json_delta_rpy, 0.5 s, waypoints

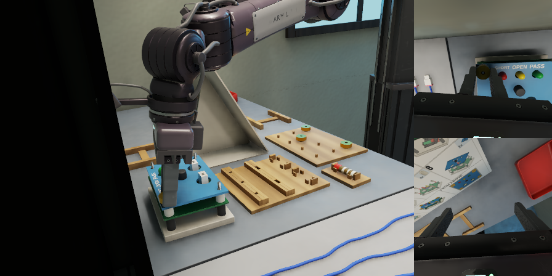R 429 -111 212, 0 0 -100, 0 -100 0, 110. L 459 535 79, 16 5 -99, 31 -95 0, 23. Base. Camera 334 938 322, 13 -93 -36, -99 -10 -9

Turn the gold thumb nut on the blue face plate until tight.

{"right": {"position": {"x": 0.5, "y": 0.3, "z": -0.3}}, "left": {"position": {"x": 0.1, "y": 1.9, "z": 0.2}, "rotation": {"roll": 0.0, "pitch": -0.1, "yaw": -55.9}, "grip": 0.35}, "base": {"forward": 0.1, "left": 0.0, "turn_left": 0.0}}
